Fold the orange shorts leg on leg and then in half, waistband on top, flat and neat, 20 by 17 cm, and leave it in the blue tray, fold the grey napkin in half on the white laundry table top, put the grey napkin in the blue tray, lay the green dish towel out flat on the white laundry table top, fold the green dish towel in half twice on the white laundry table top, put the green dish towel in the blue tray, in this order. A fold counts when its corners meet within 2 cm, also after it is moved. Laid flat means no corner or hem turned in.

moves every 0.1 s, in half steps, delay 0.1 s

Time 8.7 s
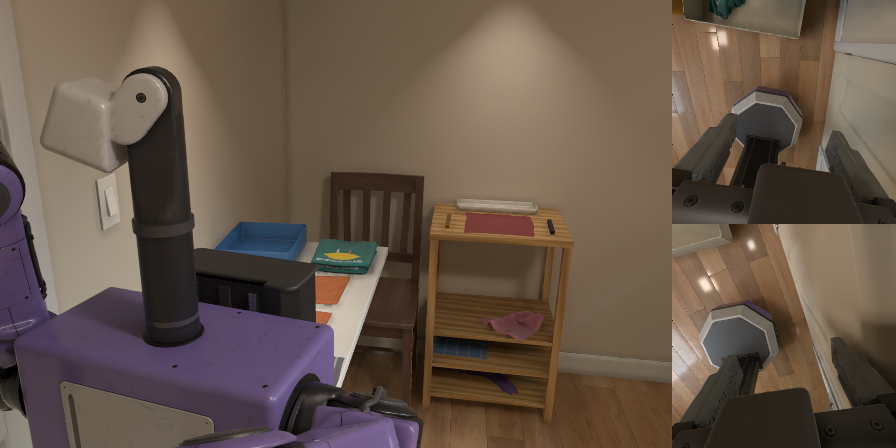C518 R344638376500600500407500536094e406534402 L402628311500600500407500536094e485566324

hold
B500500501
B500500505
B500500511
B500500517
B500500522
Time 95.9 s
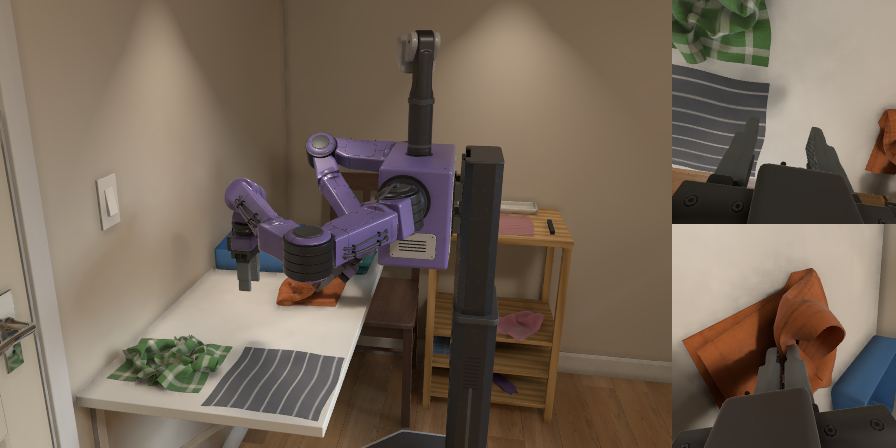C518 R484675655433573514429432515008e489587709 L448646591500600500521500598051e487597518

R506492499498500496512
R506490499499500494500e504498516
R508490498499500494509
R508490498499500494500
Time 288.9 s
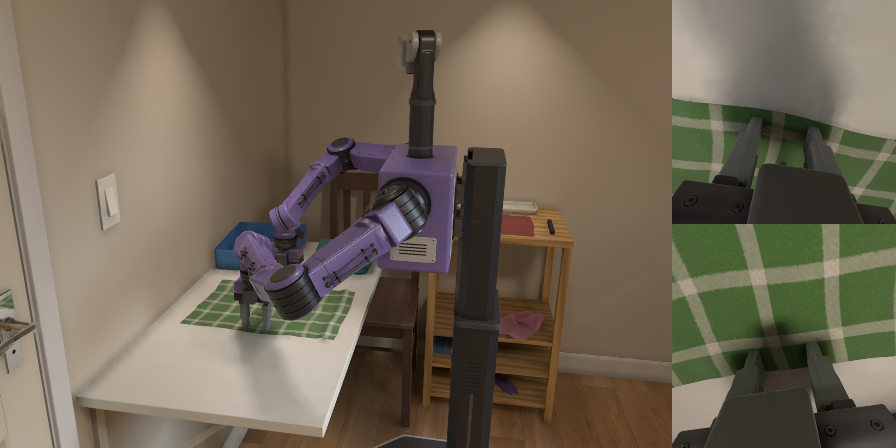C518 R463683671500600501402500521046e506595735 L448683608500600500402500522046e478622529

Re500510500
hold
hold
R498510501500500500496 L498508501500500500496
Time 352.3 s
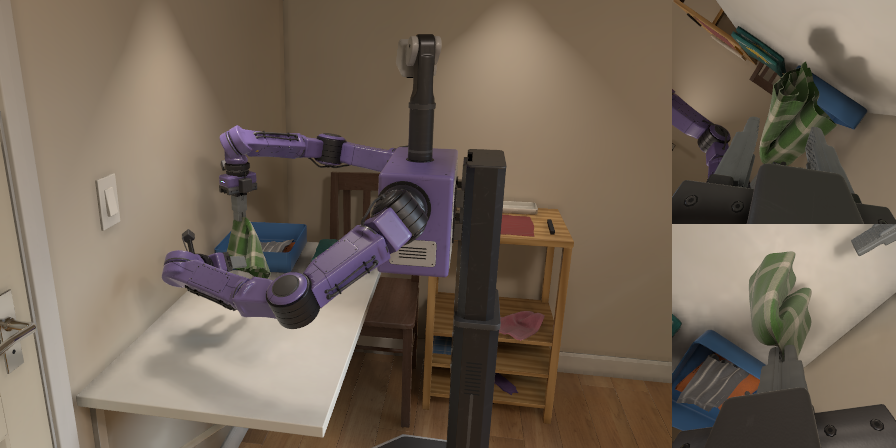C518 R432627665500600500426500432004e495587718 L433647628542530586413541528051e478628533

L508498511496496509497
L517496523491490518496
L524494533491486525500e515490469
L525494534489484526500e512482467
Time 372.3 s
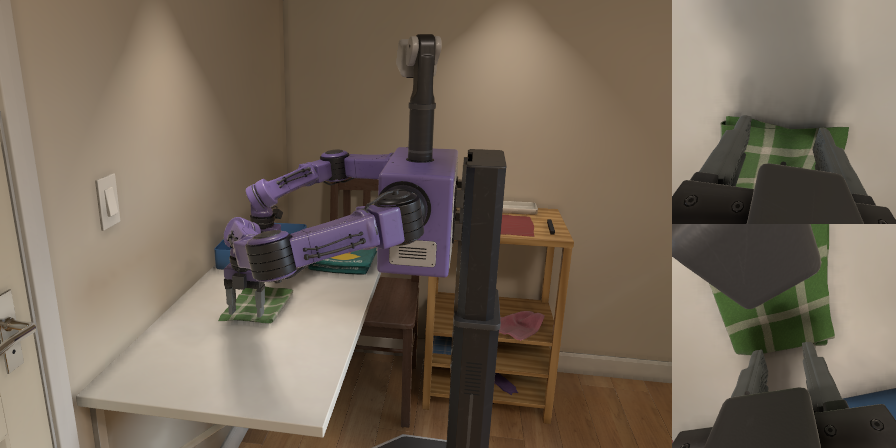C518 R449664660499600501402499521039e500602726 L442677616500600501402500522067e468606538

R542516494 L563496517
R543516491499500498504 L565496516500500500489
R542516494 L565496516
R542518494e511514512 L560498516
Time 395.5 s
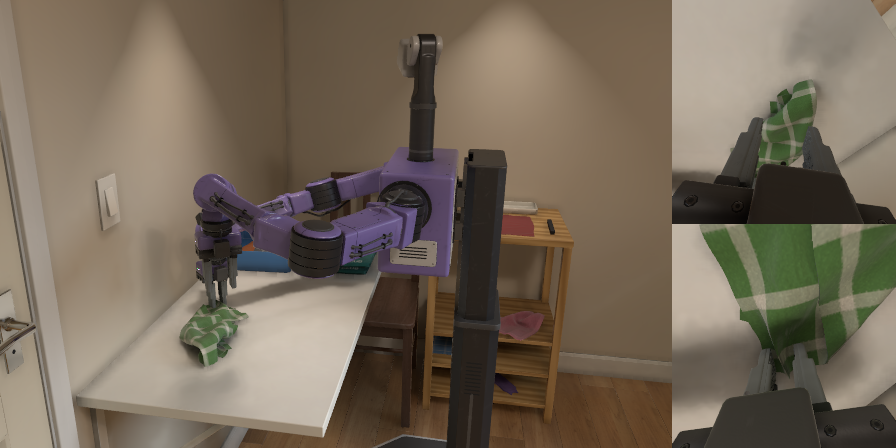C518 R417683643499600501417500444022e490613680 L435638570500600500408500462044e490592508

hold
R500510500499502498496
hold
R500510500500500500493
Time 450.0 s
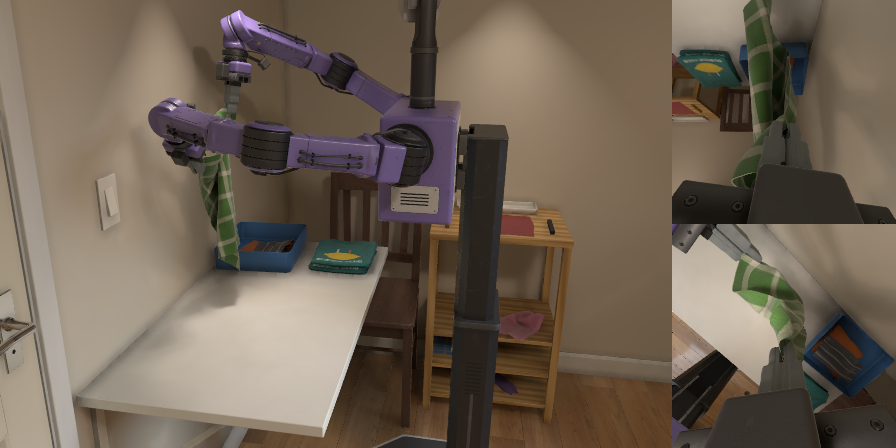C518 R429553665488598487430501571003e503528713 L412585637510572568406485529006e467552541

R479538516513474507500 L482488462468488512500
R477538517513474507500 L482488462468488512500
R477538517514474506500e487530500 L482488462466490513500
R476538515515474508500 L482488462467490515500
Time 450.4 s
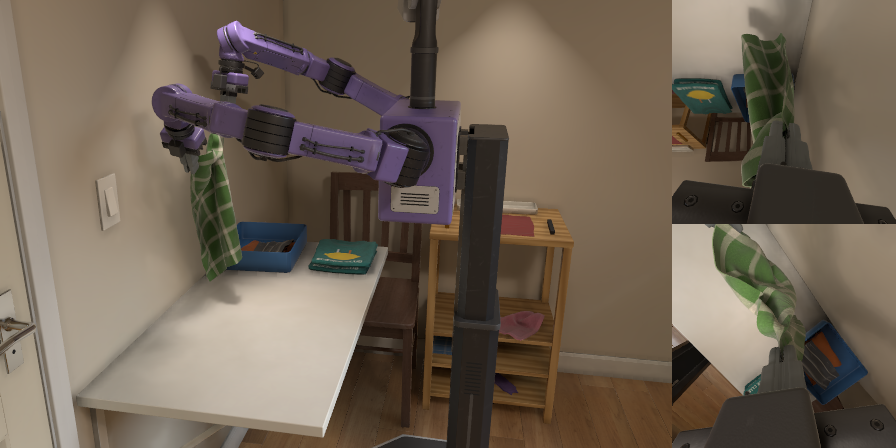C518 R425560668486599492420493560003e501532714 L408583630499584554405482526006e468545541

R476538515515474508500 L481488460468490512500
R476538515514476509500 L481488460468488512500
R477538512514476509500 L481488460468488512500
R478538514514474509500 L483486459467490515500
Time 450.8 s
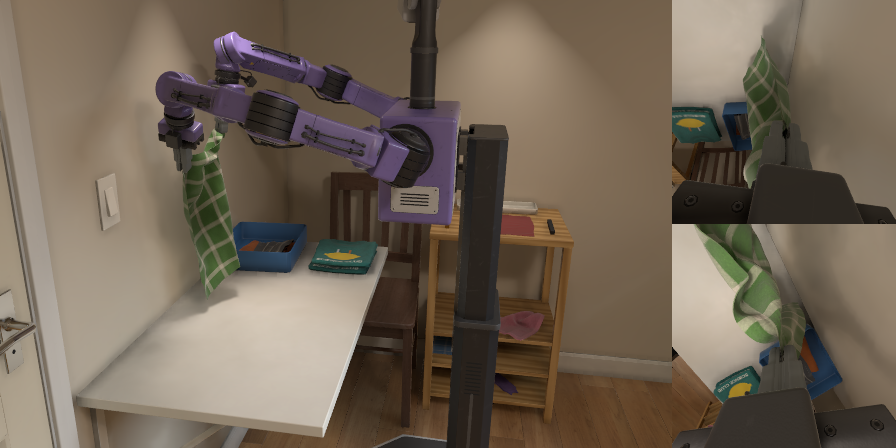C518 R421567670482598498413485546003e499537714 L405581623490592537405480523006e470538543

R476536515514474509500 L483484459469490514500
R476536515514474509500 L483484459469490514500
R476538515515474508500 L483486459468488512500
R478536514514476506500e493530504 L482486462468490512500
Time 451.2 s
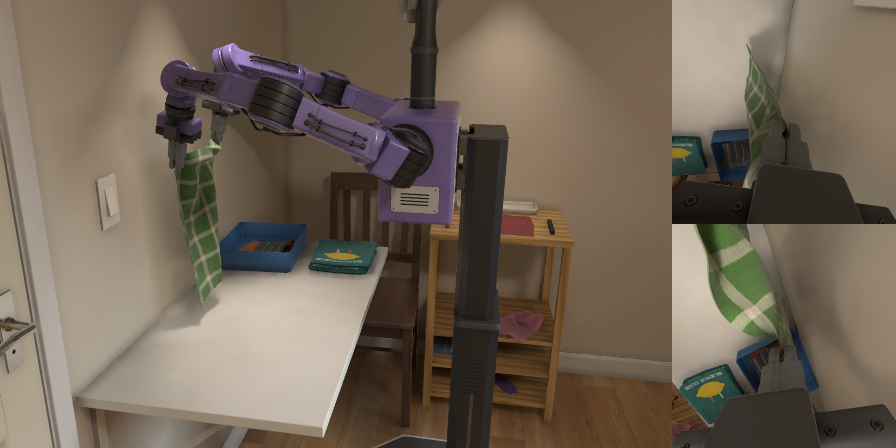C518 R417573673478597503408478531003e497541715 L402579616480596519405476522006e472532546

R484526508509482504500 L489488474478492509500
R491512505
L500498496
R500498500501500502500
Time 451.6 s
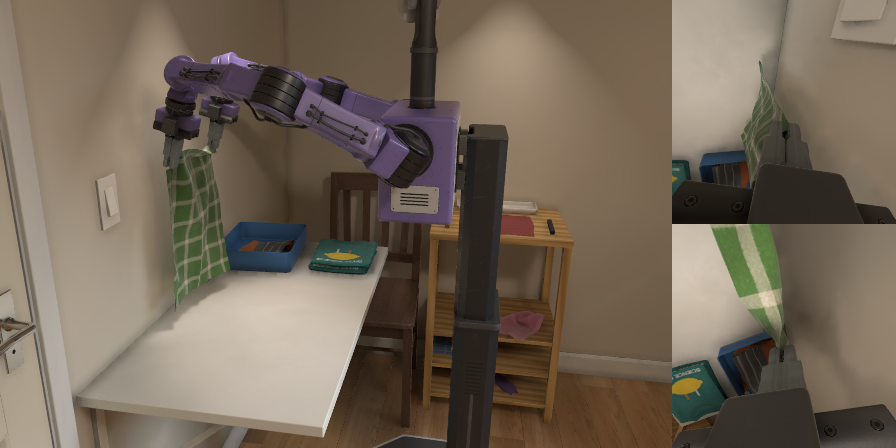C518 R414577674475597506406474521003e496545715 L400577612475597506406474521006e473528549

R502498499
hold
hold
hold
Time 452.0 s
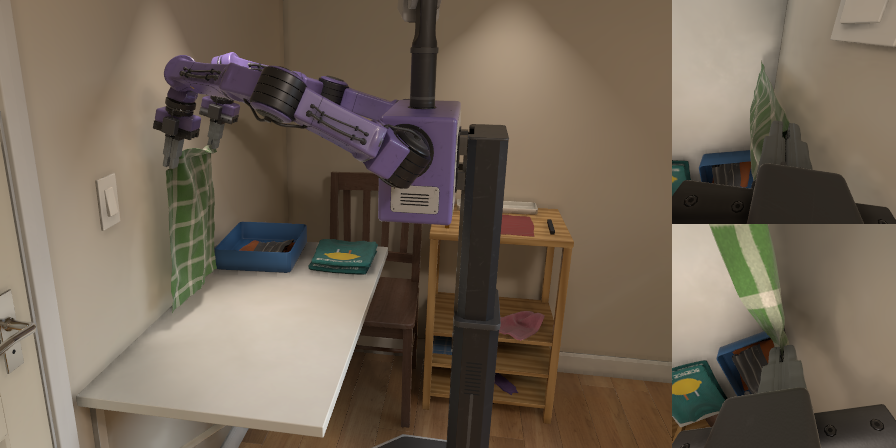C518 R414577674474596506406474521003e496545715 L400577612475597506406474521006e473528549

hold
hold
hold
hold
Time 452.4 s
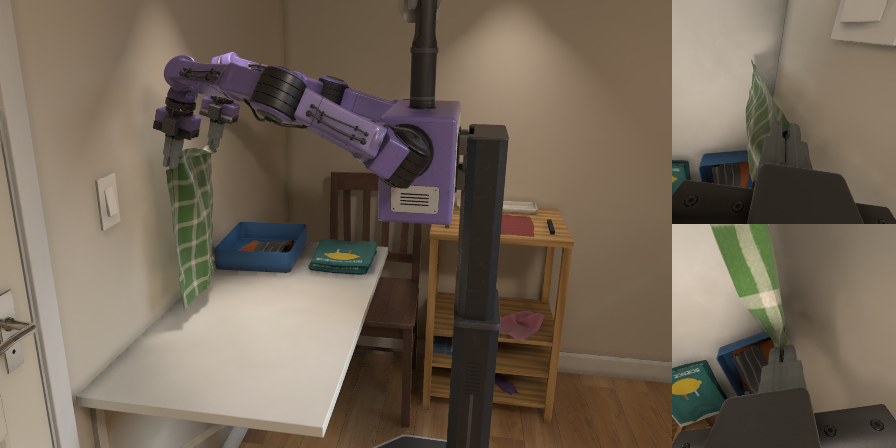C518 R414577674474596506406474521003e496545715 L400577612475597506406474521006e473528549

hold
hold
hold
hold
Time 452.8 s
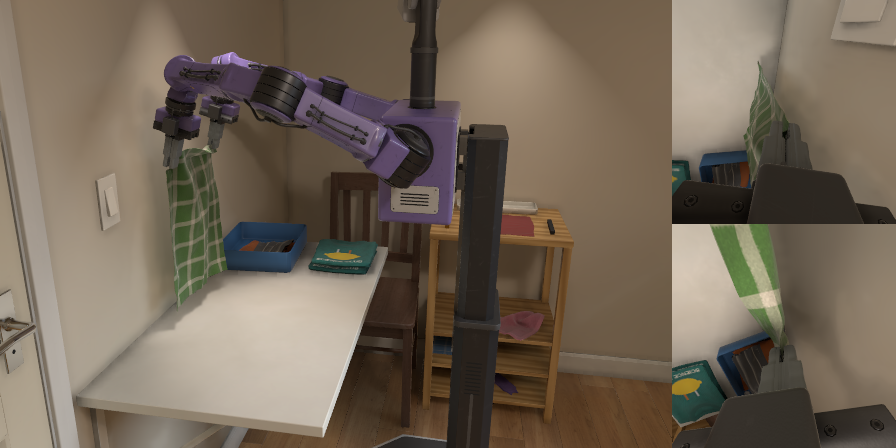C518 R414577674474596506406474521003e496545715 L400577612475597506406474521006e473528549

hold
hold
hold
hold
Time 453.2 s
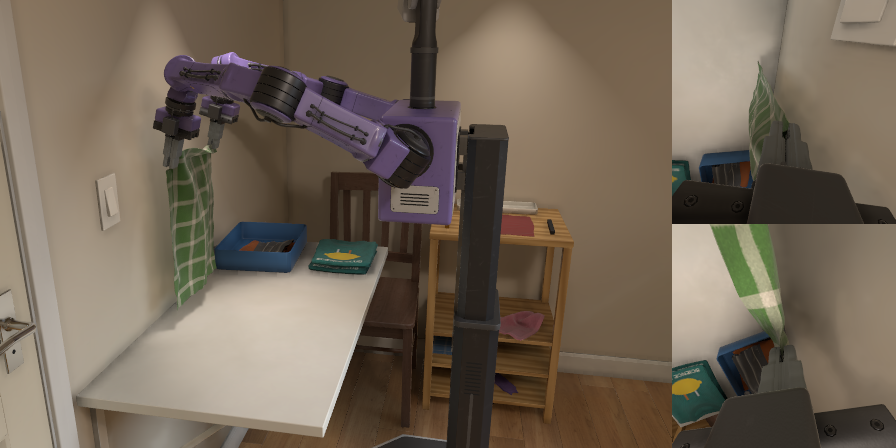C518 R414577674474596506406474521003e496545715 L400577612475597506406474521006e473528549

hold
hold
hold
hold
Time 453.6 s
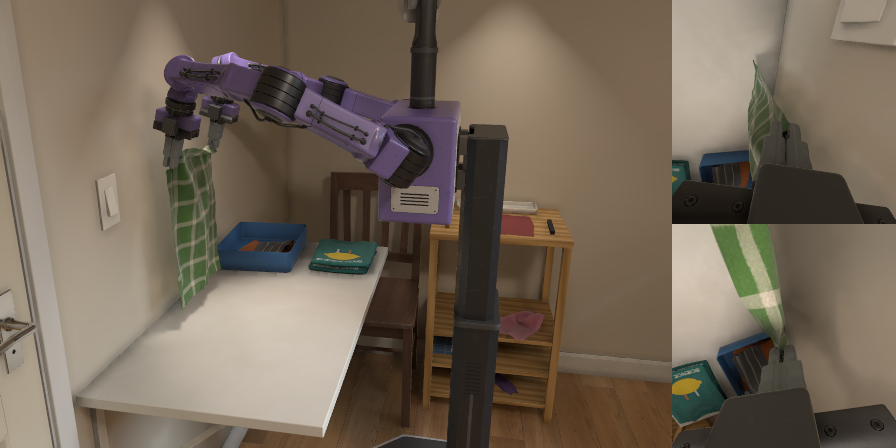C518 R414577674474596506406474521003e496545715 L400577612475597506406474521006e473528549

hold
hold
hold
hold
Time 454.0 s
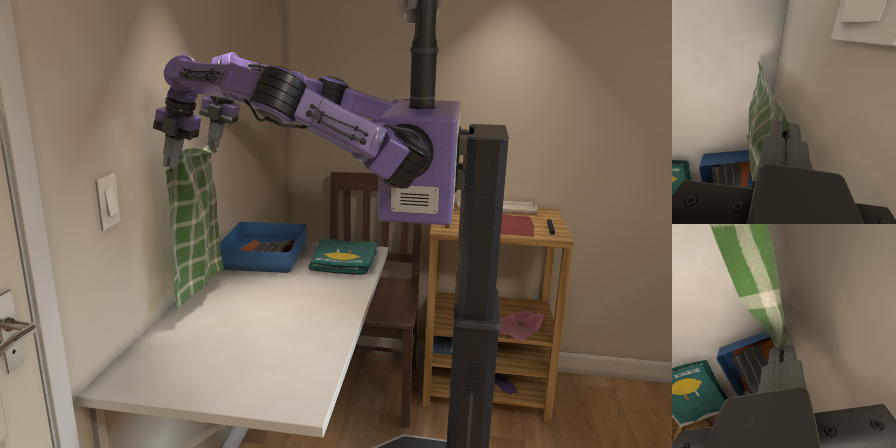C518 R414577674474596506406474521003e496545715 L400577612475597506406474521006e473528549

hold
hold
hold
hold
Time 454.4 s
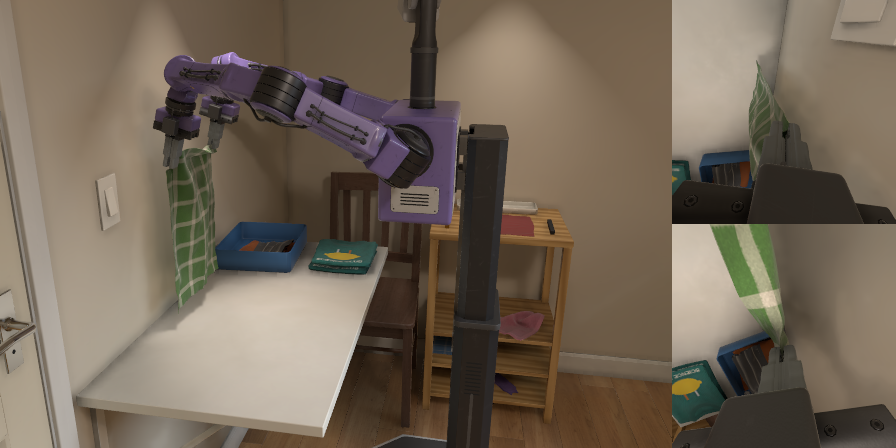C518 R414577674474596506406474521003e496545715 L400577612475597506406474521006e473528549

hold
hold
hold
hold
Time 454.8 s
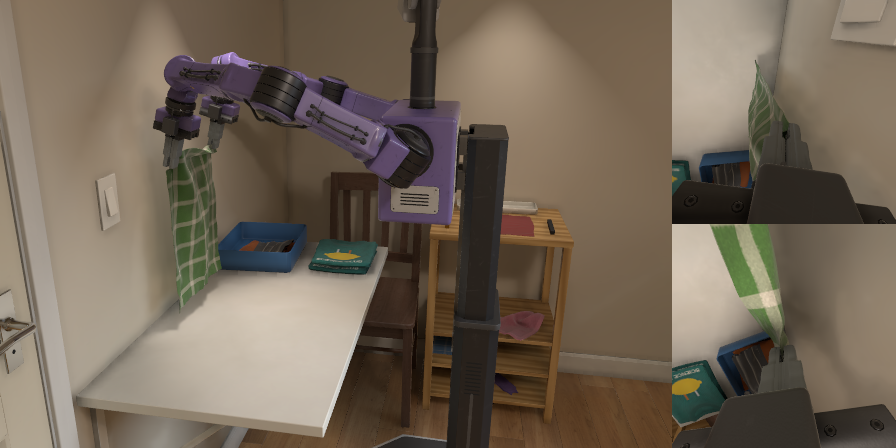C518 R414577674474596506406474521003e496545715 L400577612475597506406474521006e473528549

hold
hold
hold
hold
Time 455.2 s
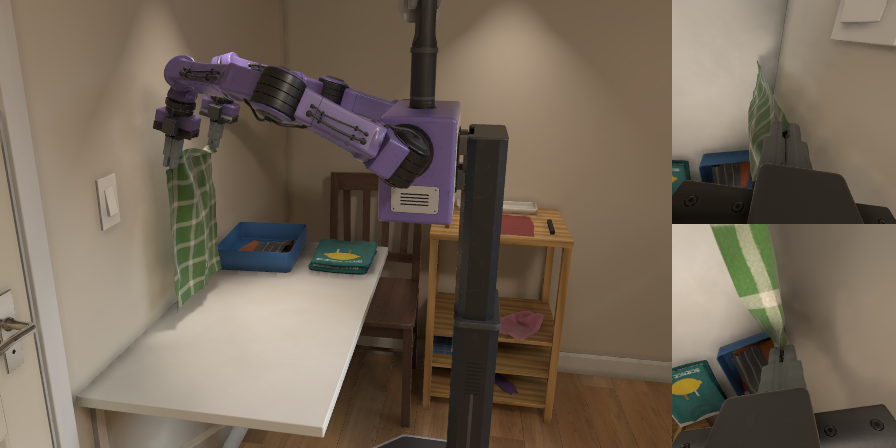C518 R414577674474596506406474521003e496545715 L400577612475597506406474521006e473528549

hold
hold
hold
hold
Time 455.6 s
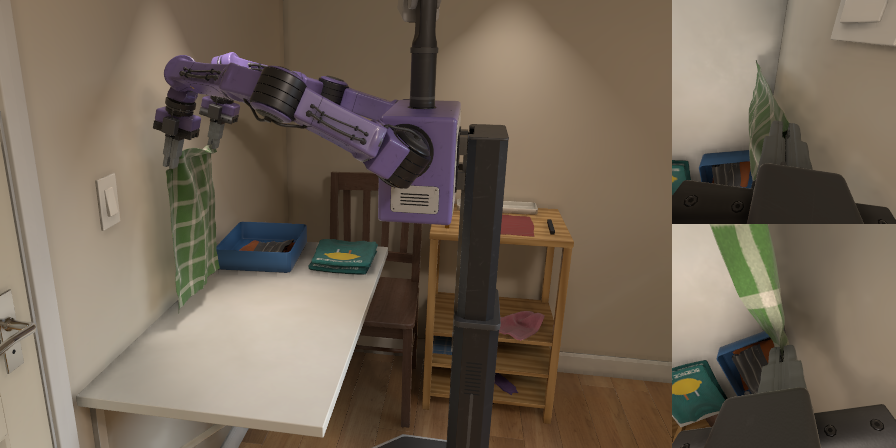C518 R414577674474596506406474521003e496545715 L400577612475597506406474521006e473528549

hold
R490522515500500504500 L489514510500500504500
R479542529502500508500 L477528521502500508500
R470560543502500512500 L466540529502500512500
R470562543503500514500 L467542531503500514500
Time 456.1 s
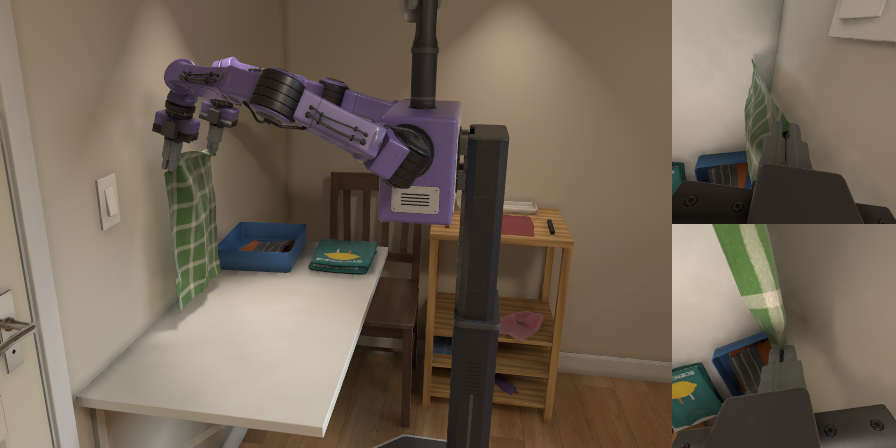C518 R412581677472596507407471521003e497546717 L398580614472596507406472520006e472529550

R489562531e508538532 L488546520
R510558511501498502500 L514550504501500502500
R529556496 L532556492
R537556489499500494500 L542558489499500494500
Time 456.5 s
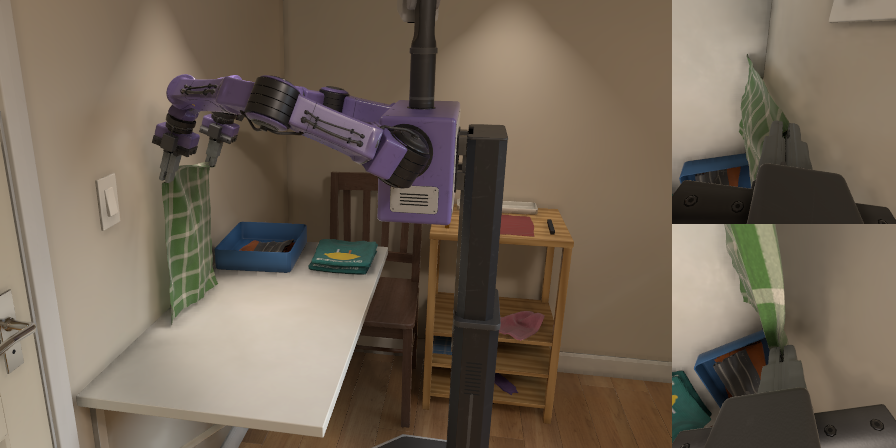C518 R410592682468594507408467520003e498552722 L396588617468594507408467520006e470533551

R548560488499500494500 L554560487499500494500
R561564488498500492500e518526534 L568562487498500492500
R572566487500500491500 L579564483498500492500
R576564485499500489500 L583564481497500490500
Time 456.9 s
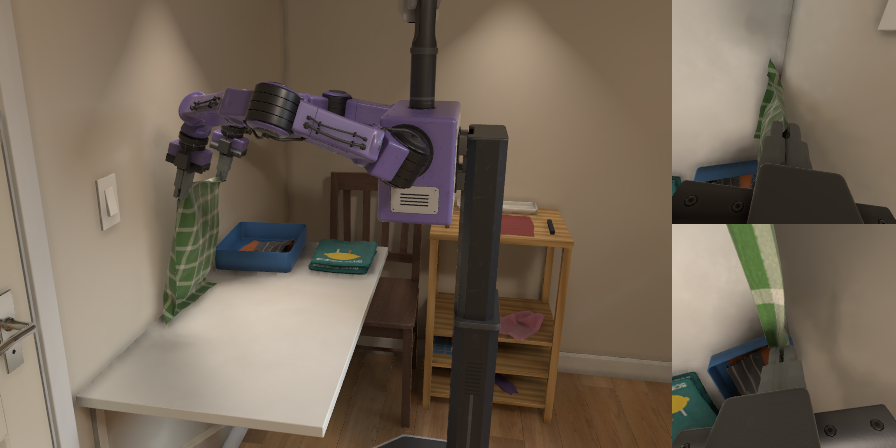C518 R419602679471595507407470520003e500556727 L406599615471596507407470520006e471535545

R573562484499500489500 L578564481497500490500
R569560484497500490500 L570562483500500491500
R564560484498500492500e517526523 L564564484500500491500
R561562488498500492500 L565564486498500492500
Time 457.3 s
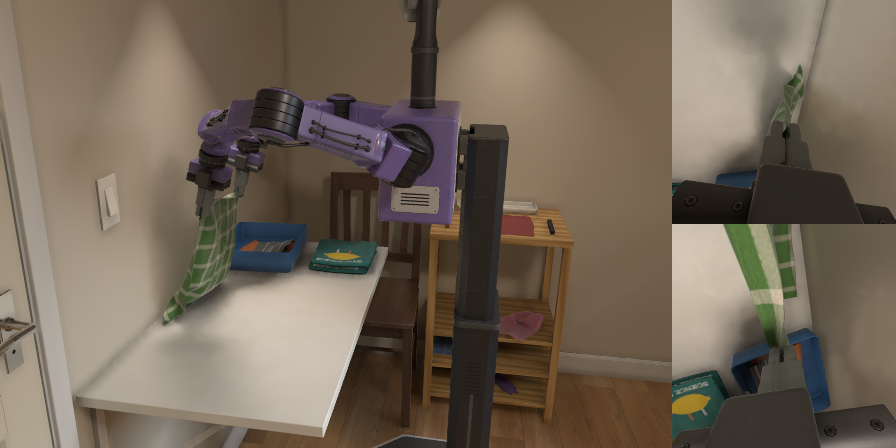C518 R431613677476597506405475521003e504559732 L419609612476597506405475521006e472537538

R563562487498500492500 L565562486498500492500
R563560487498500492500 L565560486498500492500
R564558484498500492500 L565560486498500492500
R563560487498500492500e515526515 L565562486498500492500
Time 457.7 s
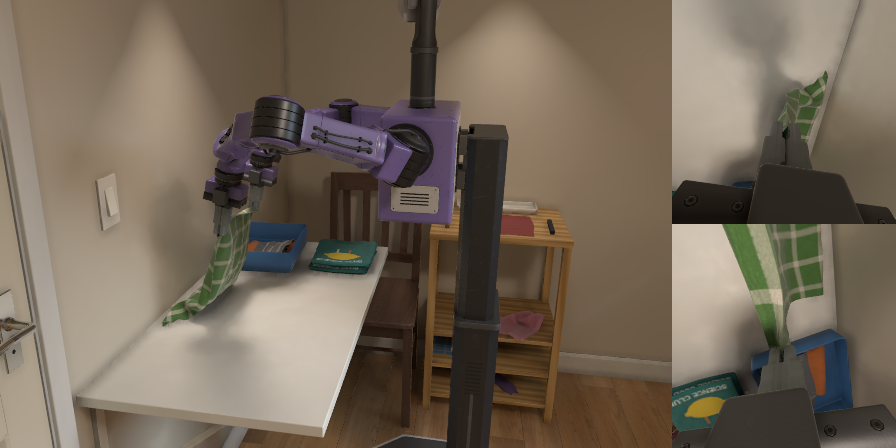C518 R442623674480598505404480521003e506563735 L430620610480598505404480521006e473540534

R565562486498500492500 L565564486498500492500
R565564486498500492500 L567566485498500492500
R567566485498498492500 L569564484498500492500
R569564484498498492500e510528506 L570566483498500492500
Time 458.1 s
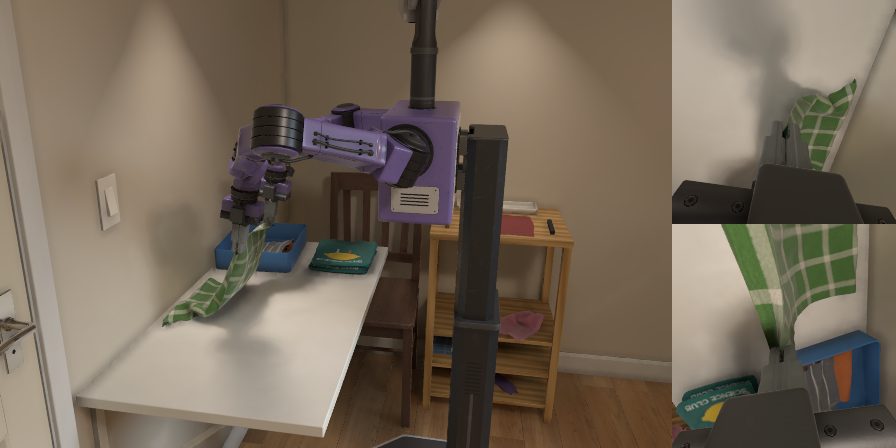C518 R453634672484599504404484522003e509567738 L441631607485599504404484521006e473543532

R569566484500498491500e511530508 L570566483499500494500
R569564484498500492500e512536505 L570566483499500494500
R569566486498500492500 L571566485498500492500
R568564487498500492500 L569566486
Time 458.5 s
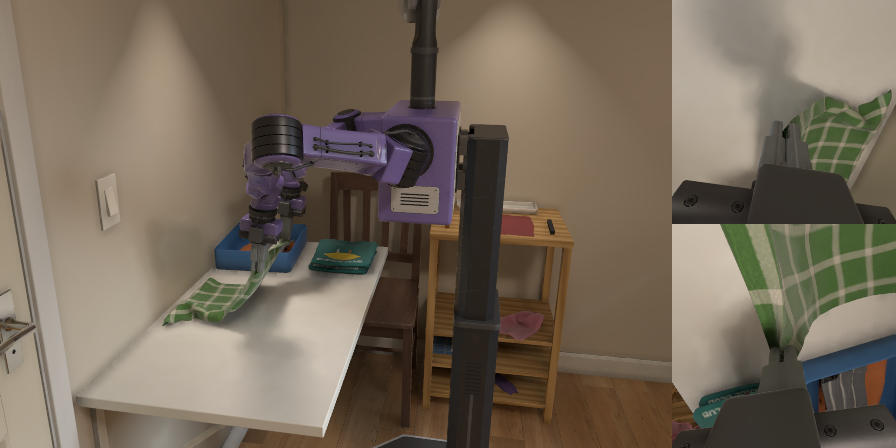C518 R464645669489599503403489521003e511572739 L453642604488599503403488521006e473548530

R567562485499500494500 L568562487500500496500
R565558486498500492500 L565558486502500499500
R562554485498500492500e509532500 L562556485501500502500
R561552486498500492500e511536499 L562556485502500504500
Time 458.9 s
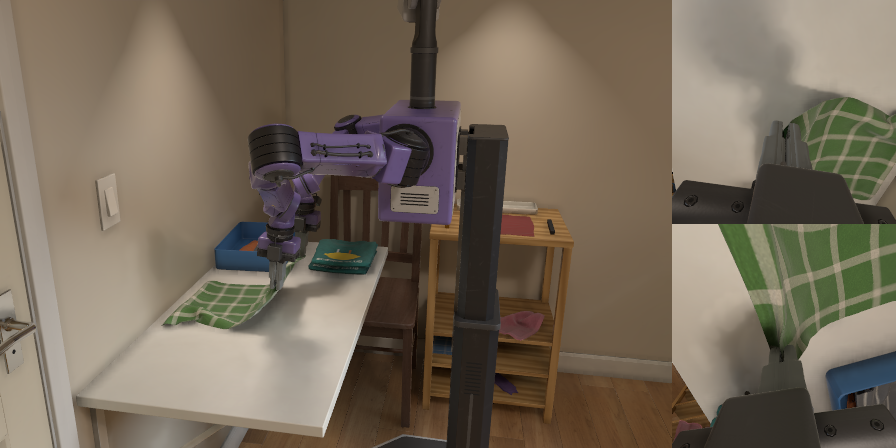C518 R475656667493600502403493521003e512577739 L464653602491600502403490521006e472552530

R561552486498500492500 L563556487500500504500
R561552488499500494500 L563554487502500504500
R561552486498500492500 L563554487502500504500
R561552486 L562554485501500506500
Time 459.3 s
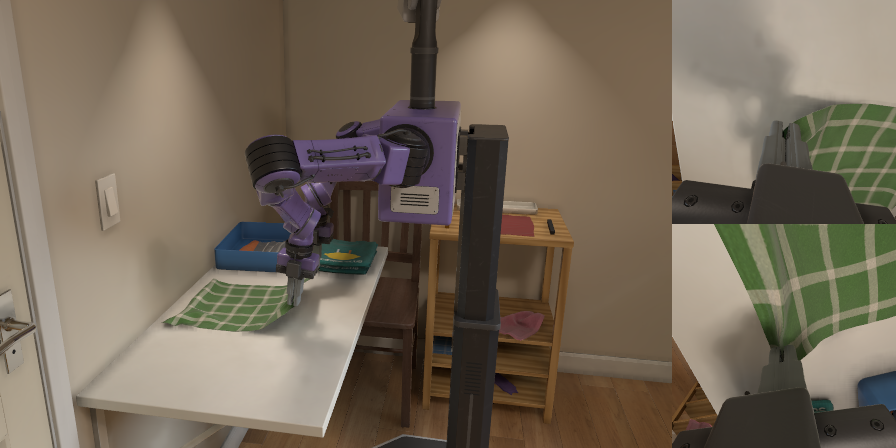C518 R486665665497600501402497522003e514583739 L475663600488599503403488521006e471558531

R557546488499500494500 L561550486502500512500
R554538487e512530496 L556544486503500519500
R553532490 L555540489506500524500
R553530488 L555538489507500526500
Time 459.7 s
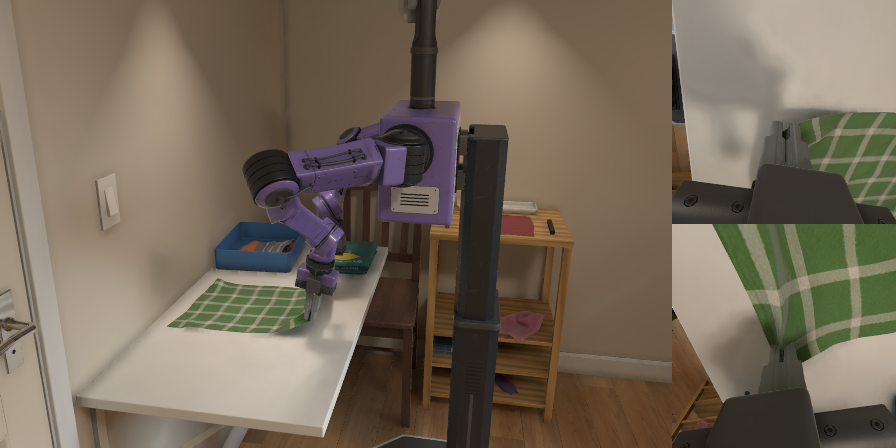C518 R495673662500600501402500522003e515587738 L485671597481598504404480521006e469565533

R551532489 L555538489508500528500e494568528
R548530488 L551534489507500526500
R535520493 L537524492506500520500
R519510497 L519512497
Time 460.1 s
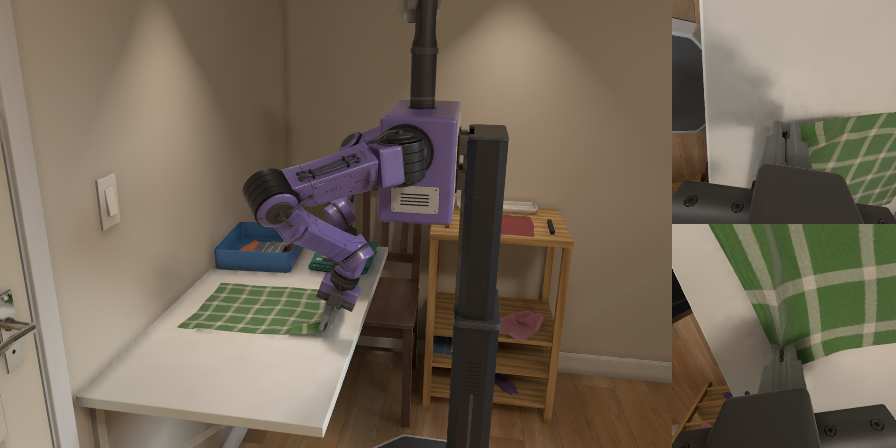C518 R504678660500600501402500522003e516592737 L494678595466594508408465520006e468576538

hold
hold
hold
hold
R497512499 L500508500500500509500
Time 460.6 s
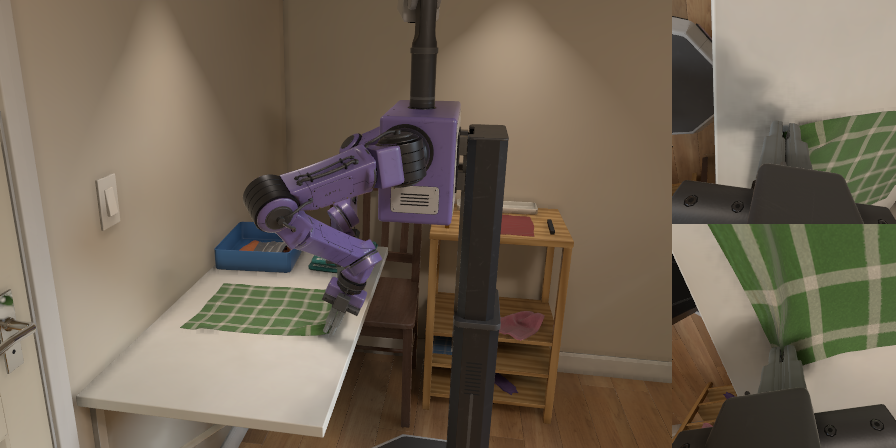C518 R505679660500600500402500522003e517592737 L495679595463593509409462519006e468580540

R494526501 L502514499503500519500
R494532501 L503520501505500527500
R495526503501500502510 L504520500508500528500
R503516501501500502508 L503514501
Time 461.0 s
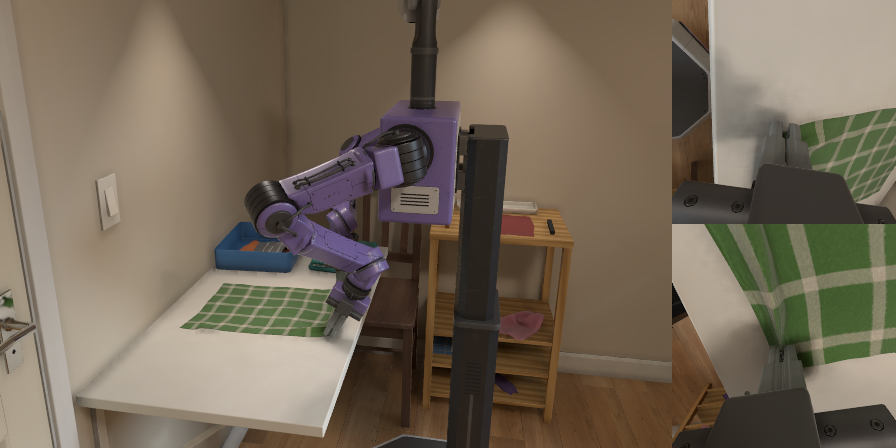C518 R504682660500600501402500522004e516594736 L495681595454588510414453519006e468584544

R508508498500500500506e507510501 L503508501503500510500
R511506499
R512506498499500498508 L500504500
R512506498500500500500
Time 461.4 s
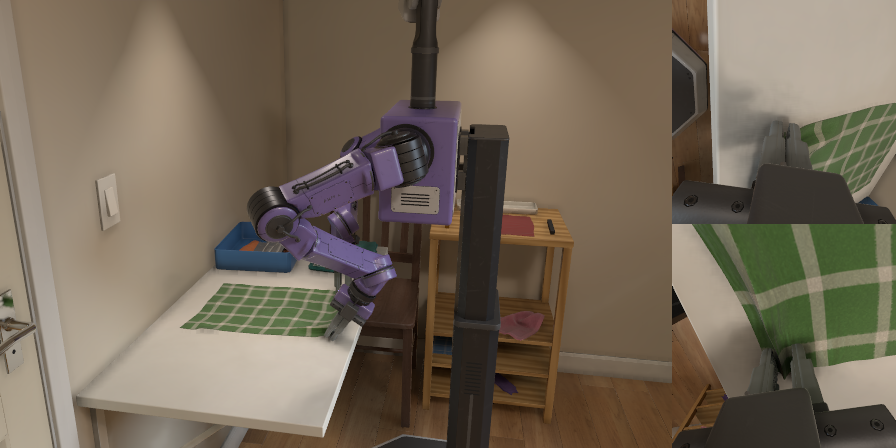C518 R505683660500600501402500521026e517595736 L496682595448585512417447518006e468588548

R514506497500500500508 L500504500500500500510
R517506498 L498502501500500500504
R515506499500500500508 L500506500501502497505
R517506498 L495500503
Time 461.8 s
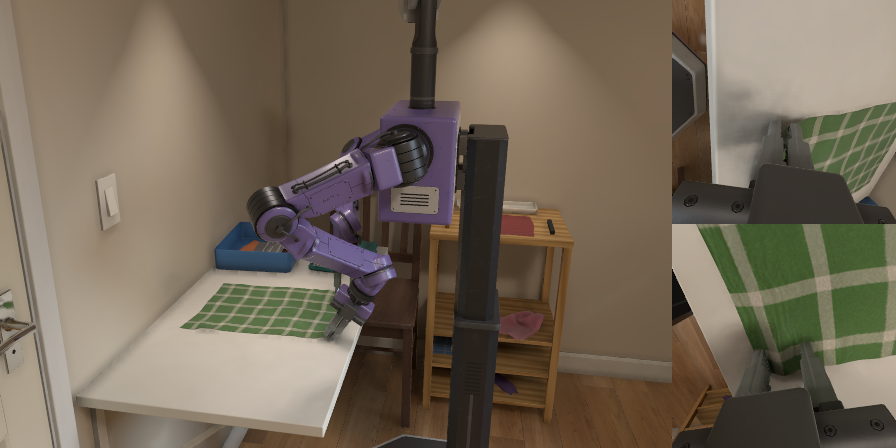C518 R507683660500600500402500522042e517595736 L496682595448584511418446518008e468588549

R515506499 L498504501500500496505
R519506497 L511504499499500494500
R523502497 L523504497499500489504
R521486498 L537504492498500488500
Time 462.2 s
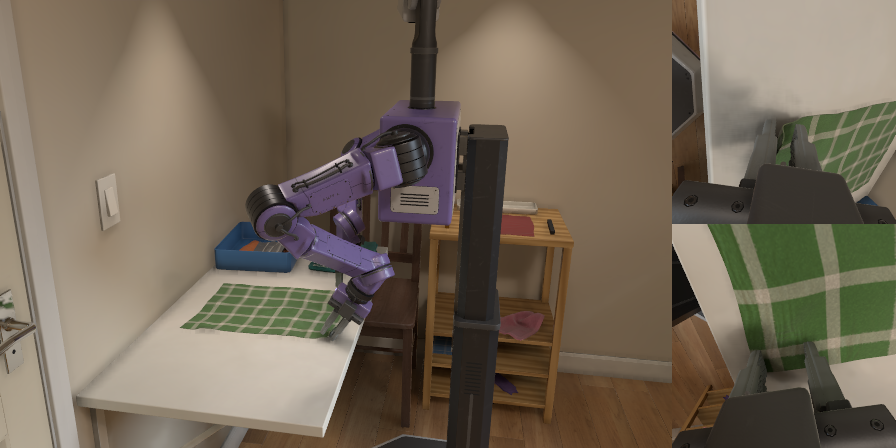C518 R509683659499600500402499522042e518596736 L494681595448585512417447519020e467587548

R512464498500500500503e502490508 L545504490498500483506
R488442502500500500500e495472512 L538494491495498473500
R464430505500500500503e491462514 L528484492491498462506
R446426508e486452512 L512472496490498455500
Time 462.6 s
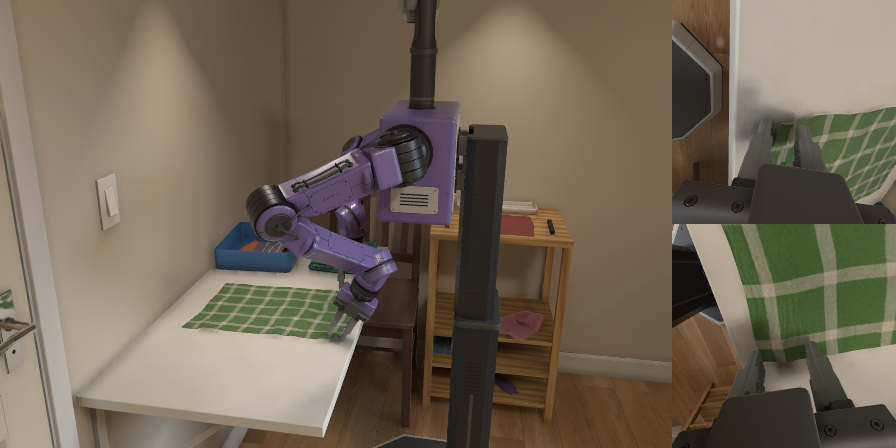C518 R510677659500600500402500522046e518594737 L500680594457590509413456520030e468587547

R439432509e487456509 L498464501491500453508
R455452508 L478458509492500455500
L455450517492500459508
L439444521494500463500
